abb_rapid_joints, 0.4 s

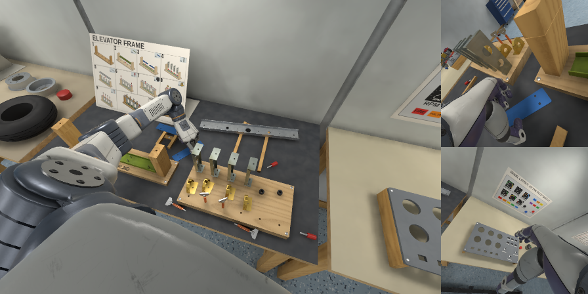R joints 118 89 -67 107 -86 103 -161, 392 -470 556, 0 0 -100, 100 0 0, 96, tips 15 -12 123, 21 106 124, 4 106 125, -13 107 122, -28 104 102. L joints 33 48 -31 51 88 -96 -122, 465 454 24, -1 0 -100, 31 95 0, 29, tips 16 -17 107, 16 -77 108, 6 -44 75, -10 -40 66, -22 -39 60. Torso joints 854. Base. Camera 112 42 699, 51 34 -79, 56 -83 0
T_ROB_R: MoveAbsJ [117.5,88.9,-67.4,107.0,-86.3,102.6,-161.5], vmax, fine, tool0;
T_ROB_R: g_MoveTo 96.0;
T_ROB_R: Set_thumb [15.0,-12.0,123.1];
T_ROB_R: Set_index [21.1,105.6,124.2];
T_ROB_R: Set_middle [4.0,106.3,125.3];
T_ROB_R: Set_ring [-12.5,106.7,121.6];
T_ROB_R: Set_little [-28.1,104.4,102.2];
T_ROB_L: MoveAbsJ [33.3,47.6,-31.0,50.6,88.4,-96.0,-122.1], vmax, fine, tool0;
T_ROB_L: g_MoveTo 29.1;
T_ROB_L: Set_thumb [15.8,-16.5,107.3];
T_ROB_L: Set_index [16.2,-77.5,107.7];
T_ROB_L: Set_middle [6.4,-43.8,74.6];
T_ROB_L: Set_ring [-9.9,-40.1,66.4];
T_ROB_L: Set_little [-21.6,-39.0,60.0];
Set_torso [854.4];
Set_base [0.0,0.0,0.0];

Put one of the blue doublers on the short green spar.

T_ROB_L: MoveAbsJ [33.5,46.6,-31.3,48.6,87.8,-95.3,-123.3], vmax, fine, tool0;
T_ROB_L: g_MoveTo 29.5;
T_ROB_L: Set_thumb [15.8,-16.3,107.2];
T_ROB_L: Set_index [16.2,-77.8,107.9];
T_ROB_L: Set_middle [6.6,-43.8,74.1];
T_ROB_L: Set_ring [-10.1,-40.1,66.2];
T_ROB_L: Set_little [-20.9,-39.1,59.4];
Set_base [0.0,0.1,0.0];
